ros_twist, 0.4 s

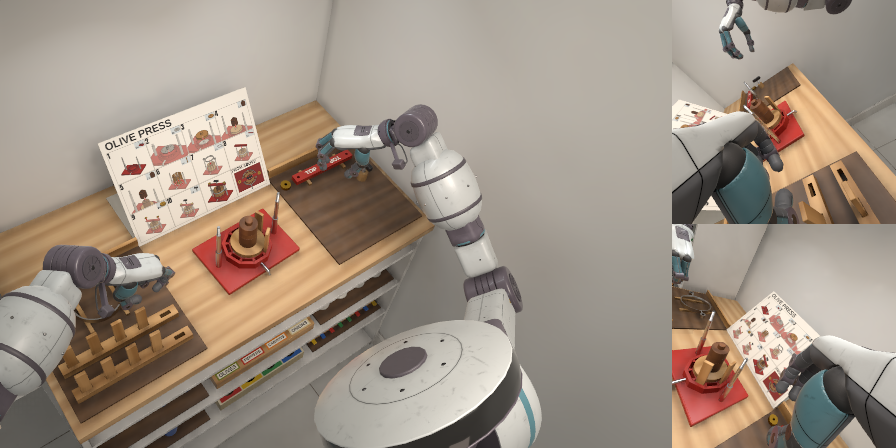R 655 -454 261, 14 10 -98, 80 57 17, 45, tips 22 25 153, 34 90 155, 9 91 154. L 634 93 157, 1 -2 -100, -9 100 -2, 14, tips 24 -34 133, 26 -83 136, 9 -54 93. Base. Camera -51 316 1430, 39 -45 -80, -60 -79 15

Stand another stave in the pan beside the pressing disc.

right_twist: {linear: {x: 0.000, y: 0.000, z: 0.000}, angular: {x: 0.00, y: 0.00, z: 0.00}}
right_gripper: {position: 0.045}
right_thumb: {thumb_x: 0.000, thumb_y: 0.000, thumb_z: 0.000}
right_index: {index_x: 0.000, index_y: 0.000, index_z: 0.000}
right_middle: {middle_x: 0.000, middle_y: 0.000, middle_z: 0.000}
left_twist: {linear: {x: 0.000, y: 0.038, z: -0.070}, angular: {x: 0.02, y: 0.00, z: -0.03}}
left_gripper: {position: 0.015}
left_thumb: {thumb_x: 0.000, thumb_y: 0.000, thumb_z: 0.000}
left_index: {index_x: 0.000, index_y: 0.000, index_z: 0.000}
left_middle: {middle_x: 0.000, middle_y: 0.000, middle_z: 0.000}
cmd_vel: {linear: {x: 0.000, y: 0.000}, angular: {z: 0.000}}
